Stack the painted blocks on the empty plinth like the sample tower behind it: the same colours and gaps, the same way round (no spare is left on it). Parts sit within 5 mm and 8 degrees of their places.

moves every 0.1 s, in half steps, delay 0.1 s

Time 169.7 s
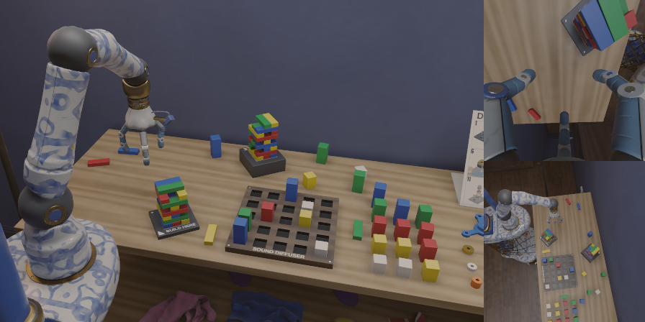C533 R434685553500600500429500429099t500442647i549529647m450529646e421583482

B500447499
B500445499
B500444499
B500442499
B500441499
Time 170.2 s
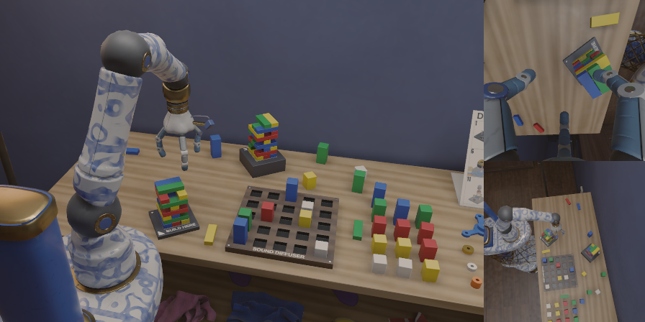C533 R460685547500600500429500430099t500442647i549529647m450529646e450583476

B500439500
B500438499
B500438499
B500438499
B500439500
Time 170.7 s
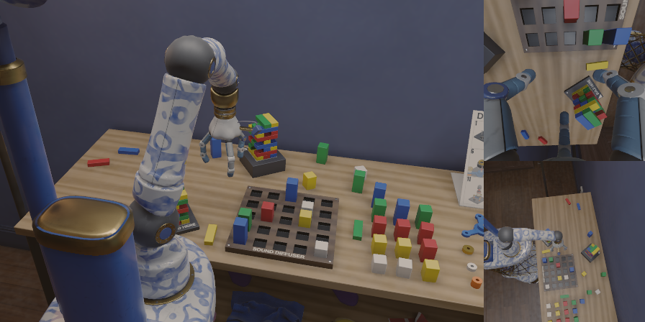C533 R496685538500600500429500430099t500442647i549529647m450529646e482583468

B500440499
B500440499
B501442499
B501443499
B500445499
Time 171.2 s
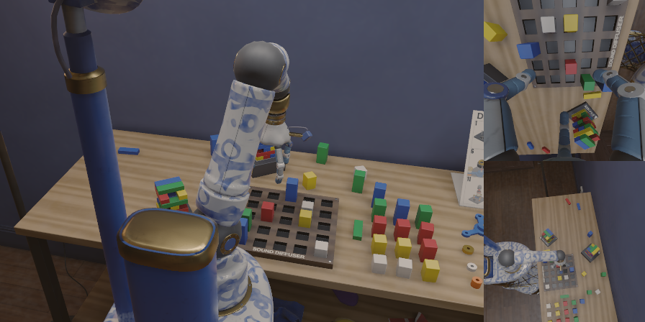C533 R528685530500600500429500430099t500442647i549529647m450529646e515583460

B500447500
B500450500
B500452499
B500456499
B500459500
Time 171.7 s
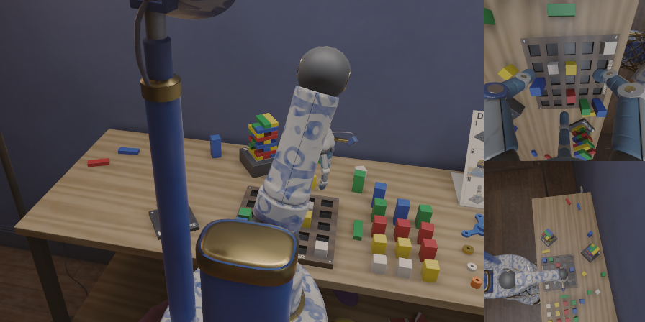C533 R554685524499600500428500430099t500442647i549529647m450529646e543583454

B500463500
B500466499
B500470499
B500474500
B500478500
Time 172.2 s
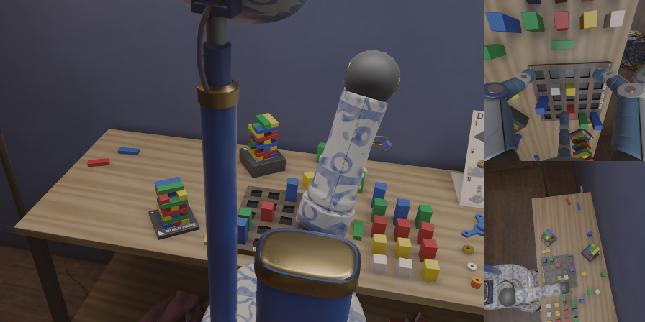C533 R576685519499600500428500430099t500442647i549529647m450529646e562583449

B500482500
B500486500
B500491500
hold
hold
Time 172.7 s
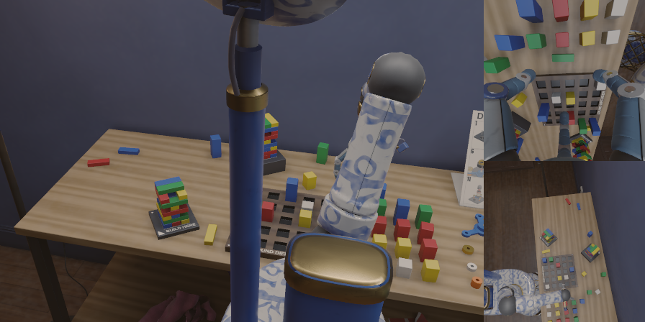C533 R585685517499600500428500430099t500442647i549529647m450529646e571583447

hold
hold
R500502500
R498510501501500504500
R498524501503498507500
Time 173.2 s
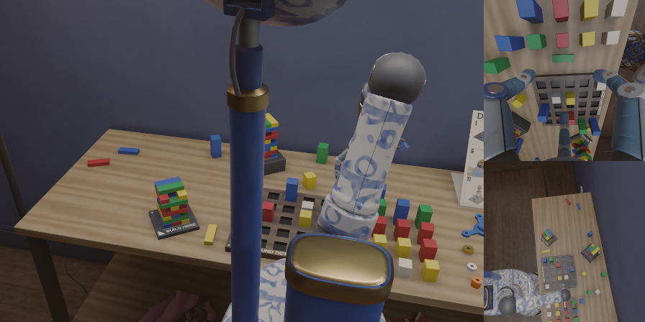C533 R585685517500600500428500430099t500442647i549529647m450529646e571583447

R499548503503496514500
R497570503504496522500
R497584503508496527500
R496592501509494529500
R494586502507496525500
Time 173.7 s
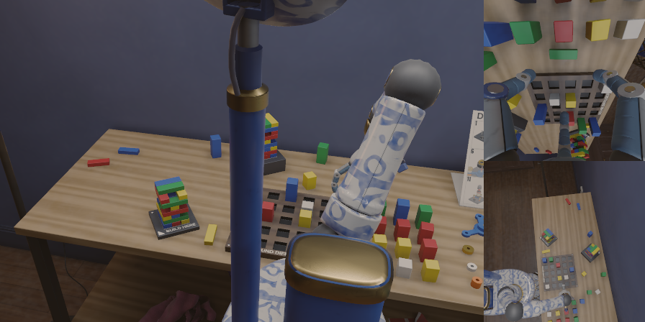C533 R584700517483599503431491428099t500442647i549529647m450529646e582589451

R495574504506496521500e580560513
R496552501503498514500e567550502
R500532500503500507500
R498514501
R500504500501500502500
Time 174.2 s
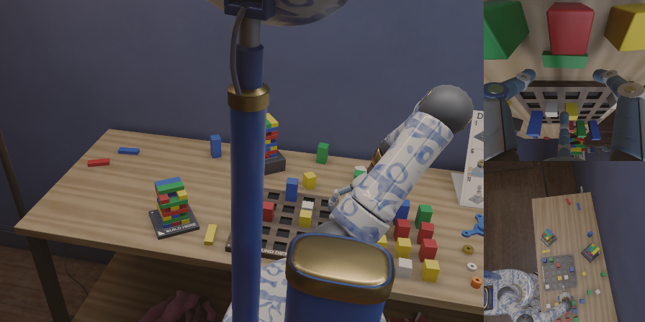C533 R582718518467594507436483425099t500442647i549529647m450529646e601603455

hold
R500498500
hold
hold
hold
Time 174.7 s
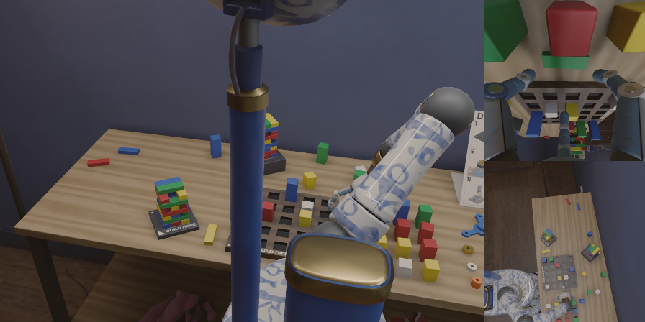C533 R582718518466594507436482425099t500442647i549529647m450529646e601603455

R502506499500502500500
R504512499500506500500t500505500i499499500m503498500
R502522499500506500500t500507500i497498500m505497500
R499528498500504500500t500506500
R500526500i497498500m505497500
R502518499i497498500
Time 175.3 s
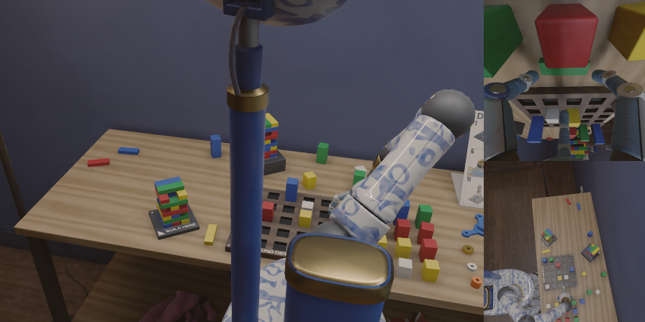C533 R583722518466594508433482428093t500447647i548528647m453527646e603605456

Ri497497500
R500502500t500499500i501500500
Rt500504500i496497500m505497500
Rt500505500i495497500m507496500
R500496500i494497499
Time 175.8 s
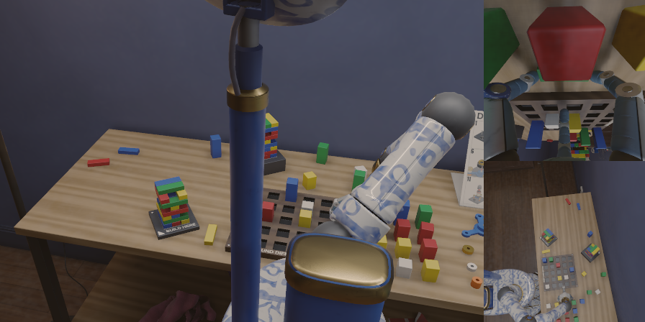C533 R583725518466594508433482428086t500448647i545526647m457525646e603607457

R498484501t500506499i494496499m505497499
R494472500t500505499
R472460500500498500500t500504500i498496500m501500500
R445450502500494500500t500503500i499496500m498501501
R422450504500490500500t500502500
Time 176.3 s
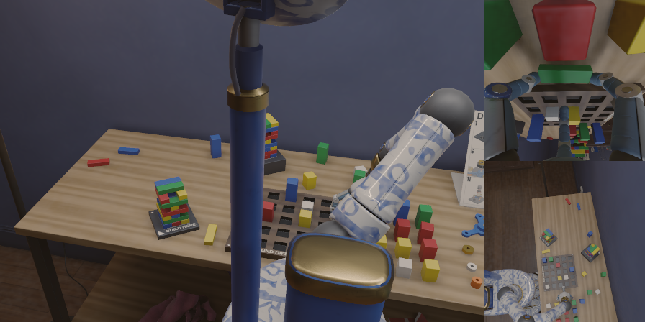C533 R580719518466594508433482427078t500451647i543527647m464521646e601603455

R406452506500486500500i499496500
R402454507500486500500i499497500m498501500
R398458507500486500500t500502500
R398462507499486503500
R400464506499486503500
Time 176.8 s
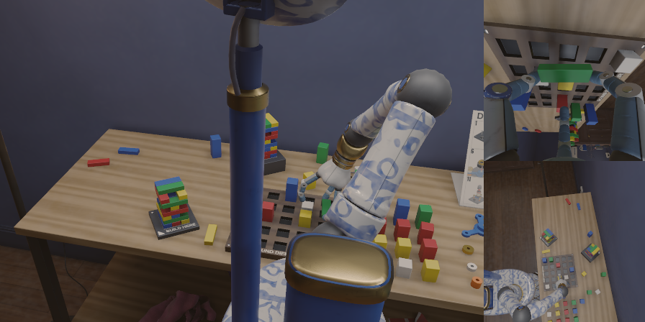C533 R558707519467594505441483421081t500450647i544526647m462522647e587594456

R396464507501486502500i499498500
R395466506500486500500t500502500
R397468505500486500500
R396468507501486502500
R394470508501486502500
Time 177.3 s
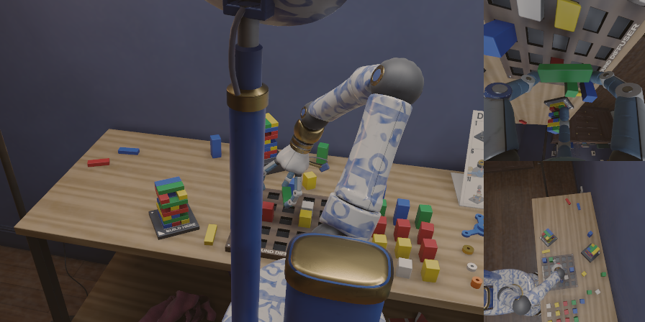C533 R526697521466594500453483413082t500450647i545526647m461523647e575591461

R396472507501486502500
R395472506501486502500
R393474506501486502500e448510533
R394476508500486500500
R394476508500486500500m499501500
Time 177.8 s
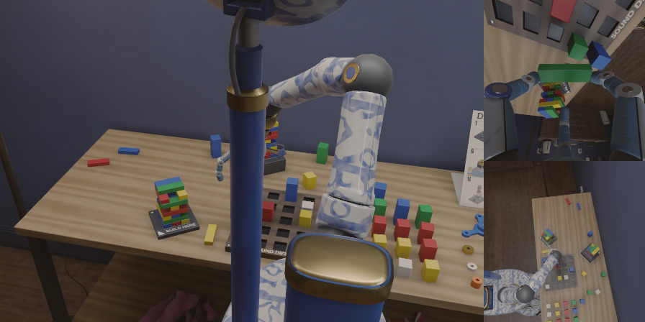C533 R497689523466594495466483408082t500450647i545526647m461523647e563592469

R393476506501486502500
R391480507501486502500
R391484507501486502500
R393486506503486501500
R401492505503486501500
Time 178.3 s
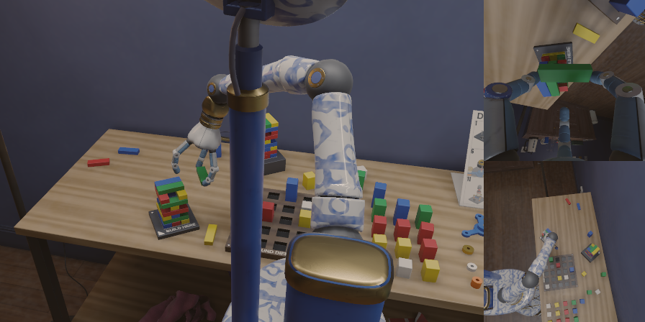C533 R470684524467594490478482404082t500450647i545526647m460523647e546600480

R410500504501488502500
R439510504501494502500
R468514501501496502500
R489510500
R498504501
